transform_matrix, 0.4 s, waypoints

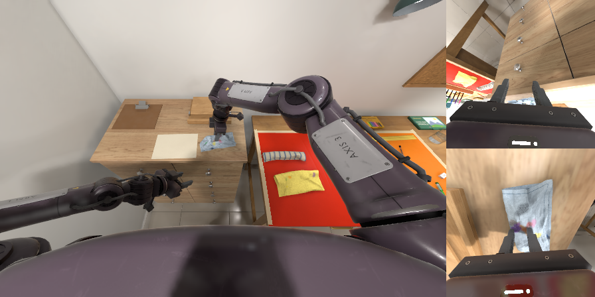R 597 36 919, -3 17 -98, -99 -14 0, 26. L 371 163 915, 49 -40 -77, 64 77 0, 50. Base. Head 0 56. Camera 127 3 1508, 56 0 -83, 0 -100 0
right matrix: 0.141 -0.990 -0.025 0.597 -0.975 -0.143 0.171 0.036 -0.173 0.001 -0.985 0.919; gripper: 0.026
left matrix: -0.593 0.636 0.494 0.371 0.491 0.771 -0.405 0.163 -0.638 0.003 -0.770 0.915; gripper: 0.050
base: 0.000 0.000 0.000
head: 0.000 0.977

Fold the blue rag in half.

right matrix: 0.141 -0.990 -0.025 0.597 -0.975 -0.143 0.171 0.036 -0.173 0.000 -0.985 0.914
left matrix: -0.593 0.636 0.494 0.371 0.491 0.772 -0.404 0.163 -0.638 0.003 -0.770 0.915
base: -0.001 -0.001 0.000
head: -0.003 0.977
